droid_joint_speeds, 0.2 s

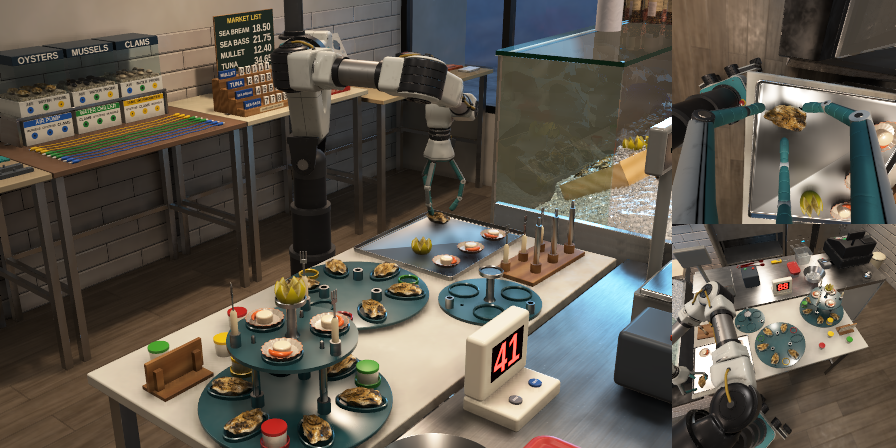R joints 93 28 -114 110 -95 68 -48, 386 -29 46, 0 0 -100, 65 -76 0, 66, tips 0 -40 200, 34 19 199, -34 20 200. Torso joints 479. Base. Camera 602 -2171 820, -22 91 -36, 97 22 -2

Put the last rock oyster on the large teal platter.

[-0.13, -0.03, -0.06, -0.08, -0.12, -0.08, -0.05, 0.62, 0.000, 0.000, 0.000, 0.000, 0.000, 0.000, 0.000, 0.000, 0.000, 0.000, 0.000, 0.000, 0.00]
